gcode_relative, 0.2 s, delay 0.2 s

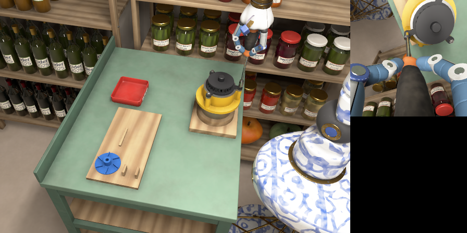R 295 -239 320, 0 -3 -100, 62 -78 2, 19, tips 0 -15 145, 16 10 146, -15 9 146. Base. Camera 386 595 879, 10 -67 -73, -98 -18 3

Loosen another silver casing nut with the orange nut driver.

G91 G1 X0.4 Y-1.0 Z0.1 A-0.4 B0.3 C25.3 S3.6
